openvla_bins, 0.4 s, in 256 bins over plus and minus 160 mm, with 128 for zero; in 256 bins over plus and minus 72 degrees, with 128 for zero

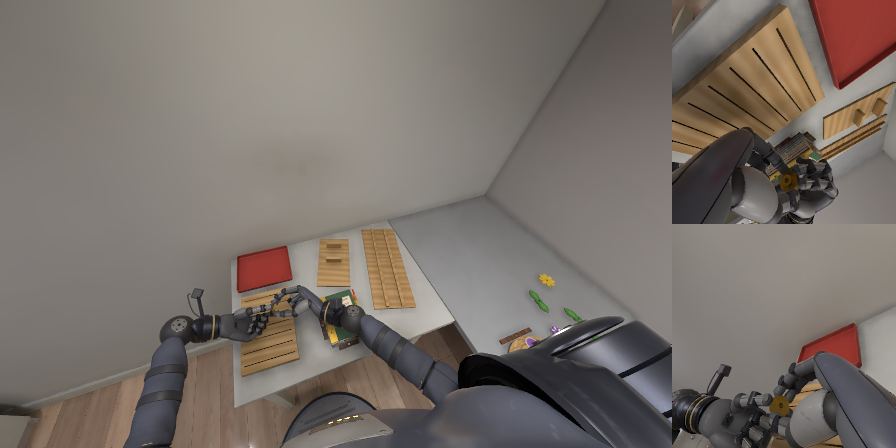R -170 243 649, -93 35 -8, -31 -70 64, 18, tips 15 32 124, 24 64 125, 6 65 125, -9 40 59, -21 39 54. L -187 248 648, 93 -35 8, -16 -62 -76, 9, tips 15 -31 124, 15 -66 126, 6 -45 63, -10 -43 56, -22 -41 51. Base. Camera 771, 0 -68 -74

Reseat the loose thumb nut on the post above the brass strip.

128 128 128 128 128 128 7 127 129 128 128 128 128 128 128 128 127 129 127 128 129 127 128 128 128 128 128 128 42 127 137 129 127 119 129 128 128 128 128 128 128 128 128 128 128 128 128
